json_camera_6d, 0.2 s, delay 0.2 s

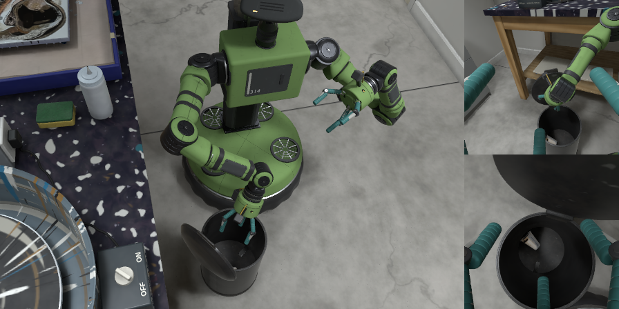R 13 256 1390, -33 84 43, -92 -20 -33, 89. L 266 -98 1184, -76 61 -23, -63 -78 3, 102. Camera 1825, 6 -54 -84
{"right": {"position": [0.013, 0.256, 1.390], "rotation": [0.195, 0.501, -0.843, -0.924, -0.195, -0.329], "gripper": 0.089}, "left": {"position": [0.266, -0.098, 1.184], "rotation": [0.156, -0.167, -0.973, -0.629, -0.776, 0.033], "gripper": 0.102}}

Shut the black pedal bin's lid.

{"right": {"position": [-0.031, 0.227, 1.278], "rotation": [0.057, 0.544, -0.837, -0.878, -0.373, -0.301], "gripper": 0.080}, "left": {"position": [0.266, -0.098, 1.184], "rotation": [0.156, -0.167, -0.974, -0.629, -0.777, 0.032], "gripper": 0.102}}
